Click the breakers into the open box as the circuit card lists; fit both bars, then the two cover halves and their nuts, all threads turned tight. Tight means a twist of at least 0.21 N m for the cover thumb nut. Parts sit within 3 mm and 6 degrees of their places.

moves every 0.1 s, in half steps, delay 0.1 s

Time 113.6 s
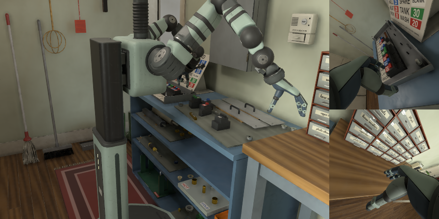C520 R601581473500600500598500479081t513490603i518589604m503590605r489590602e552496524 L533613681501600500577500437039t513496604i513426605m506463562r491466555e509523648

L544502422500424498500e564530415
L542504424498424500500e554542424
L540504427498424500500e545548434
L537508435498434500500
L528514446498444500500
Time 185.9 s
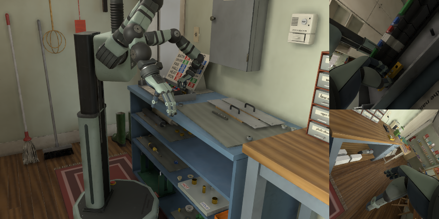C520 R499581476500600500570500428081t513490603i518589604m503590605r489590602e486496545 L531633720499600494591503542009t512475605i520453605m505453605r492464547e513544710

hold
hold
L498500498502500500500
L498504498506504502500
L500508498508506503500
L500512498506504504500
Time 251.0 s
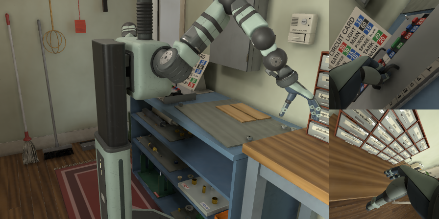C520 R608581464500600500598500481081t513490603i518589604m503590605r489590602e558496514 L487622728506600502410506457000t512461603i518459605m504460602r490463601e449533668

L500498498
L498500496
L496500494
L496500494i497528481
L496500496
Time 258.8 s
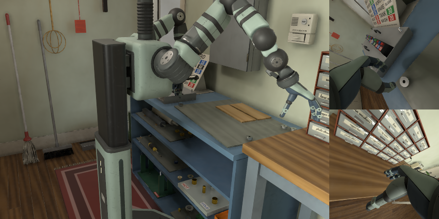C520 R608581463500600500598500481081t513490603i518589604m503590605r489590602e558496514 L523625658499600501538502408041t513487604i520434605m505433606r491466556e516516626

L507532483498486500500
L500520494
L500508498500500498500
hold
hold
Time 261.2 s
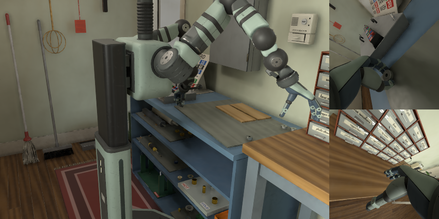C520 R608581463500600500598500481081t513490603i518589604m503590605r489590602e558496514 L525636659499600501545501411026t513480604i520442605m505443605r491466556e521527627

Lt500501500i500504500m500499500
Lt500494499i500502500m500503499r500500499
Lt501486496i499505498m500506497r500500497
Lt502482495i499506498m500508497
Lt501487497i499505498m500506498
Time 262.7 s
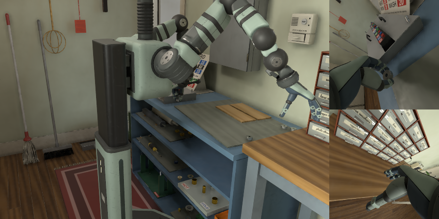C520 R608581463500600500598500481081t513490603i518589604m503590605r489590602e557496514 L519626665499600501560501420021t513478604i520444605m505445605r491465548e513517633

L434450555500448498500
L442464549500454500500i498509497r500499499
L457482537500464502500t502482494i498510497
L474502524500478500500
L485510511500490500500t502481494m500510496
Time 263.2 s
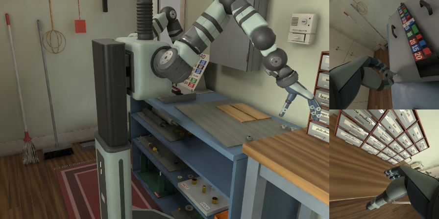C520 R608580463500600500598500481081t513490603i518589604m503590605r489590602e557496514 L505616676500600501586500450020t513478604i520445605m505445605r491464547e503512641

L492508505
hold
hold
hold
hold
L500502498
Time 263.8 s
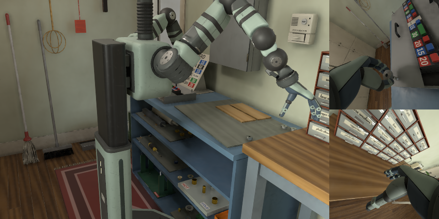C520 R608581463500600500598500481081t513490603i518589604m503590605r489590602e557496514 L503617678500600501588500453020t513478604i520445605m506445605r491464547e502513642

hold
L500502498
hold
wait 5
L498504498
L496508498
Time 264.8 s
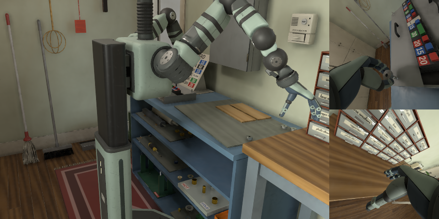C520 R608581463500600500598500481081t513490603i518589604m503590605r489590602e557496514 L503617678500600501588500453020t513478604i520445605m506445605r491464547e503513642

L496512498
L496512500
L498512500
L498510500
L498510500
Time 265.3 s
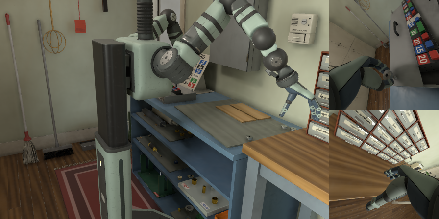C520 R608581463500600500598500481081t513490603i518589604m503590605r489590602e557496514 L503620678500600501588500453020t513478604i520445605m506445605r491464547e503515643

L498512500
L498512498
L498512498
L498512500
L498512500
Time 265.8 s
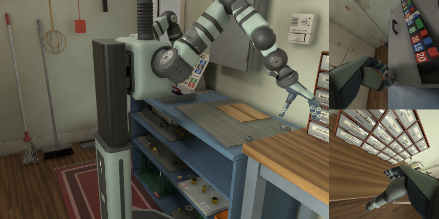C520 R608581463500600500598500481081t513490603i518589604m503590605r489590602e557496514 L503623678500600501588500453020t513478604i520445605m506445605r491464547e504518644

L496510498
L498510498
L498510498
L498502498
hold
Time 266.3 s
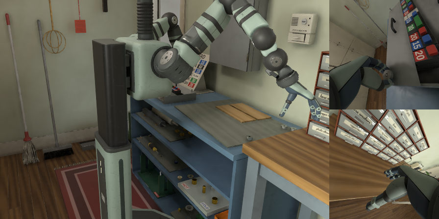C520 R608581463500600500598500481081t513490603i518589604m503590605r489590602e557496514 L503625678500600501588501453020t514478604i520445605m506446605r491464547e505519644

hold
hold
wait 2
L496502498500504500500
L496502500500526500500t501479493i498511496
L498502500498554500500
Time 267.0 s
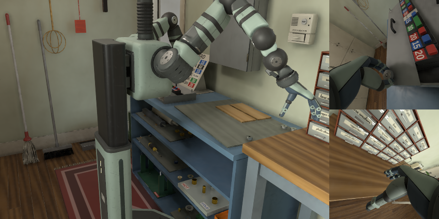C520 R608581463500600500598500481081t513490603i518589604m503590605r489590602e557496514 L503624678500600501587501450020t514478604i520445605m506446605r491464547e505519644

L498502500498584498500
L498504500500602498500t500478493
L498504500500608498500
L498504500500606498500
L498504498500592498500e451474520
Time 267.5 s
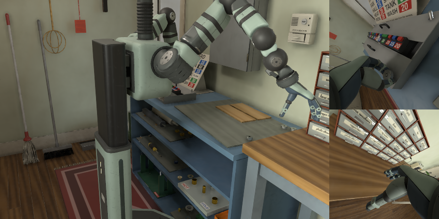C520 R608581463500600500598500481081t513490603i518589604m503590605r489590602e557496514 L503625678500600500509500400020t514478604i519444605m505445605r491464547e499512645

L498504498502576498500e453478518
L500502498502570500500
L500502498500568500500
L498504498498568498500
L498504498500566498500
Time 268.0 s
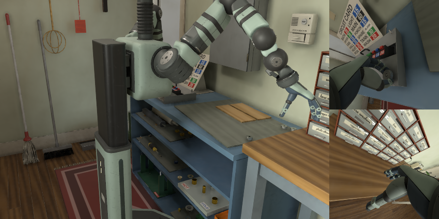C520 R608581464500600500598500481081t513490603i518589604m503590605r489590602e558496514 L503625678500600500444500417020t513477604i519444605m505445605r491464547e478510655

L500504498500574500500
L500504498500590500500
L500504498500602500500
L500504498500610498500
L500504496500612498500
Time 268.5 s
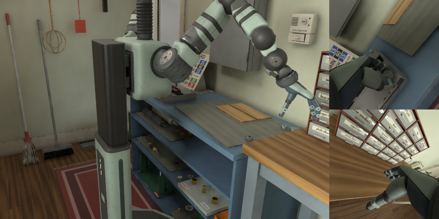C520 R607580464500600500598500481081t513490603i518589604m503590605r489590602e558496514 L503625678500600500402500479020t512477604i519445605m505445605r491464547e465514660

L500504496500612500500
L500502496500612500500
L500502496500612500500
L498502496500610500500
L498502496500610500500
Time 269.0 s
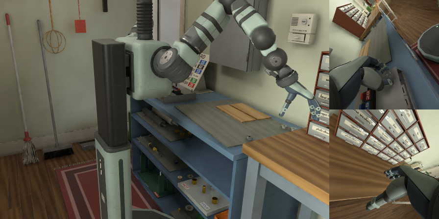C520 R608580464500600500598500481081t513490603i518589604m503590605r489590602e558496514 L503625678501600500443500582020t512478604i519445605m505445605r491464547e476526664

L498502496500610502500
L498502494502612502500
L498502494502610500500
L498502496500608500500
L496504496500610500500
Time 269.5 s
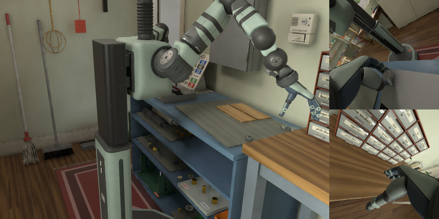C520 R608581464500600500598500481081t513490603i518589604m503590605r489590602e557496514 L503624678501600500534499594020t512478605i519445605m505445605r491464547e494533659

L496504496502610500500
L498502496502598500500
L498502496500556500500
L498502498500518500500
hold
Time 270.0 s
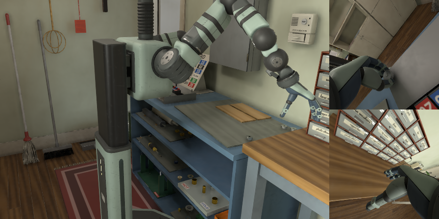C520 R608581463500600500598500481081t513490603i518589604m503590605r489590602e557496514 L504624678500600500590500543020t514479605i519445605m505446605r491464547e520541637

L496502498
Lt500484495i500506498m500505498
L498502498502494500500t500496500i500501500m500501500
L496500500502486500500t500501500i500499500m500499500
L496500500502470500500
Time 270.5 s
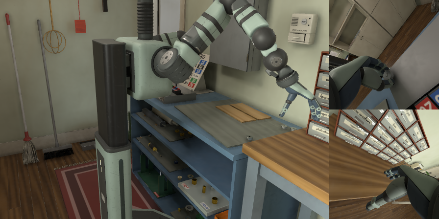C520 R608581463500600500598500481081t513490603i518589604m503590605r489590602e557496514 L503624678500600500589501546023t514480605i520444605m506445605r491464547e519541637

L498502500500446500500t500500499i499499500m500499500
L496502502500416500500t501500500i500499500m500499500
L496502504500396500500t501501500i500497500m500497500
L496502502500388500500t501501500i500498500
L498500500500388500500i500499500
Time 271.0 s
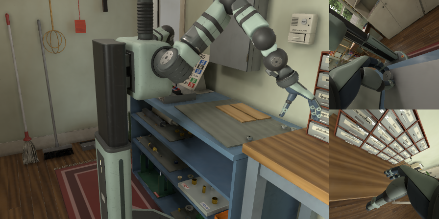C520 R608580464500600500598500481081t513490603i518589604m503590605r489590602e557496514 L503624678500600500529500596028t514482605i520442605m506442605r491464547e495534659

L502500496500390500500i500501500
L502500496500388500500
L500500498500388500500
L500502500500390500500t499499500i500499500m500499500r500501504
L498502500500392500500r500502505
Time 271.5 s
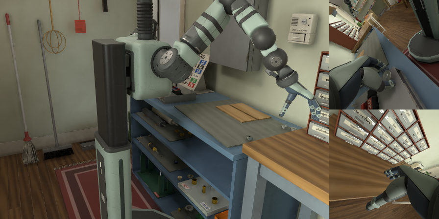C520 R608581464500600500598500481081t513490603i518589604m503590605r489590602e558496514 L503625678500600500438500579028t514483605i520443605m506442605r491464547e478527663

L498500498500390502500r500502505e449448486
L498500498500390502500t499499500i500499500m500499500r500501504
L500502500500390500500r500501503
L500502500502390500500r500500503
L498502500502392502500r500500502
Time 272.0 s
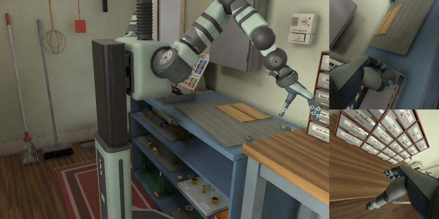C520 R607580464500600500598500480081t513490603i518589604m503590605r489590602e557496514 L503625678500600499403500474028t513481605i520441605m506440605r491466554e466514660

L498500500502404502500
L500500500502416500500
L500500500502422500500e568476467
L498500500500428500500
L498502500500432500500
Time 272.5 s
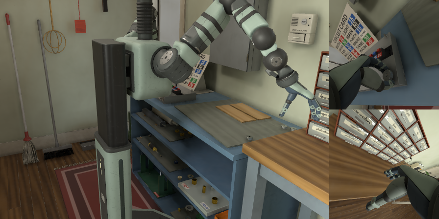C520 R608580464500600500598500481081t513490603i518589604m503590605r489590602e558496514 L503625678500600500447500415028t513481605i520441605m506440605r491466555e477510655

L500504498500430500500e579498456
L500502500500420500500e544508478
L498500502500412500500e537512483
L496500502500404502500
L496502500500394502500
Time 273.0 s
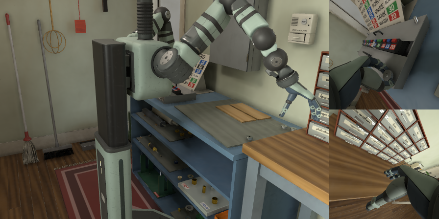C520 R608581463500600500598500481081t513490603i518589604m503590605r489590602e557496514 L503625678500600500527500404028t513481605i520441605m506440605r491466555e498513646

L498502500500388502500
L498502498500386502500
L498502498500388500500
L498502500500388500500
L496502498500388500500
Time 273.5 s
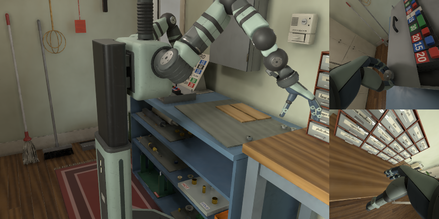C520 R608581463500600500598500481081t513490603i518589604m503590605r489590602e557496514 L503624678500600501598500478028t513481605i520441605m506440605r491466555e502522648

L496504498500390500500
L498504498498390500500
L498502498498390500500
L498502498500390500500
L498502498500388500500
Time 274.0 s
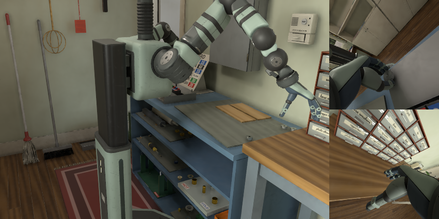C520 R608581463500600500598500481081t513490603i518589604m503590605r489590602e557496514 L504624677500600500567500574029t512482605i520441605m506440605r491466555e492533660

L498502498500388500500
L498502496500390500500
L498502498500424500500
L498500498500468500500
hold
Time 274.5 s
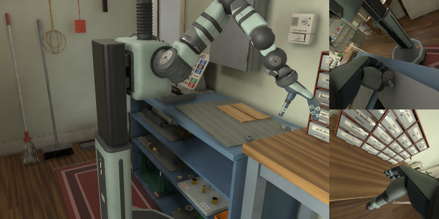C520 R607580464500600500598500480081t513490603i518589604m503590605r489590602e557496514 L503625677500600500496500600029t512482605i520441605m506440605r491466555e467541669

hold
hold
L498502498
hold
L496502496
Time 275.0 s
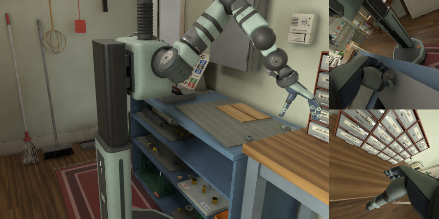C520 R608580464500600500598500481081t513490603i518589604m503590605r489590602e557496514 L504625677500600500496500600029t513482605i520441605m506440605r491466555e467541669

hold
hold
L502502498i500499500
Li500503500m500504500
Lm500505500
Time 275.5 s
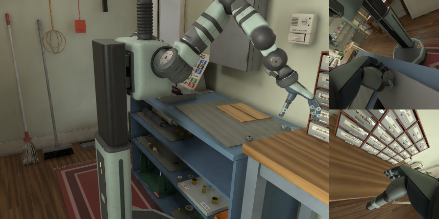C520 R608580464500600500598500481081t513490603i518589604m503590605r489590602e557496514 L504625677500600500496500600029t513482605i520441605m506441605r491466555e467541669

L500500498
L500500498500502500500i500504500m500505500
L500500496500506500500m500505500
L498502496500522500500i500504501m499500500
L498502498500546500500i500504501m500499500
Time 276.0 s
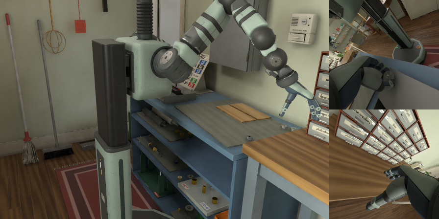C520 R607580464500600500598500481081t513490603i518589604m503590605r489590602e557496514 L504625677500600500504500600024t513483605i520446605m505446606r491466555e470540669

L500502500500576500500i500505500
L500500498500600500500t500496499i500502499m500502499
L500500498500610500500t500488498i499506498m500506498r500500499
L500500500500614500500t501480495i498510496m499509496r500500497
L500500500500612498500t501476493i498514495m499511496
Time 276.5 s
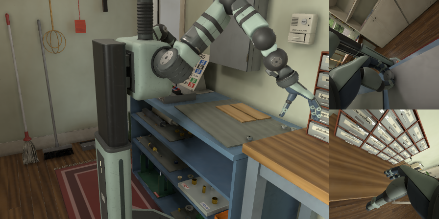C520 R608581464500600500598500481081t513490603i518589604m503590605r489590602e557496514 L504625677500600500581500558021t514480605i520446606m505447605r491466554e496532657

L498500500500610498500i498515495
L500500500500612498500i498516495m500511496r500500498
L500500500502614498500r500500498
L502500500502612498500r500500498
L502500500500612498500
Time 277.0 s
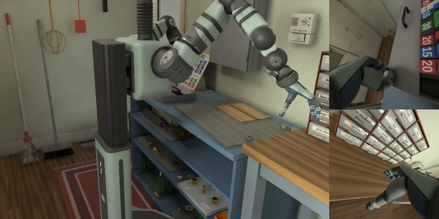C520 R608581463500600500598500481081t513490603i518589604m503590605r489590602e557496514 L503625678500600500591500458020t513479605i521447606m505447605r491466551e502520647

L502500498500612498500i497515494r500499498
L502500498500614498500
L504500498500610496500
L504502496500604496500r500499498
L502502494500592496500e449470516
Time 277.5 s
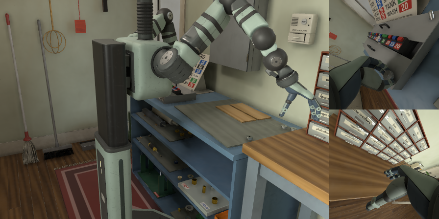C520 R608581464500600500598500481081t513490603i518589604m503590605r489590602e557496514 L503625679499600500509500400020t512479605i521447606m505447605r491465548e495513647

L502502494500576498500e464472503
L502500494500568498500e451478512
L502500494500566498500
L500502494500566496500
L500500494498566496500
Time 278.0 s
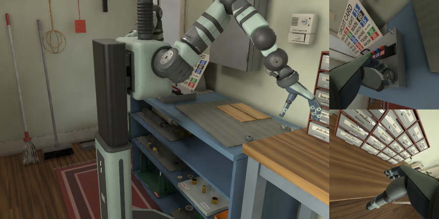C520 R608581464500600500598500481081t513490603i518589604m503590605r489590602e558496514 L503625679499600501445500417020t512479605i521447606m505447605r491464547e479510654

L500502494498574498500
L502502494498588498500
L502500494498602498500
L500502494498608498500
L500502496498612498500t503477493m500511495
